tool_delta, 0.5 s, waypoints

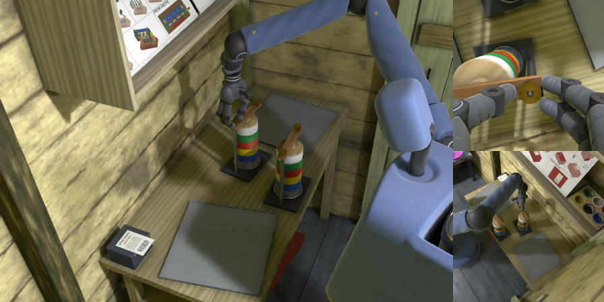R -28 1141 1521, 0 100 0, -72 0 -69, 29, tips 0 -27 176, 15 25 178, -15 25 178. Base. Camera 1432, -3 65 76, 100 5 0

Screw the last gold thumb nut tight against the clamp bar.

R498501499500500385499t500501500i500500500m500500500 B500500500
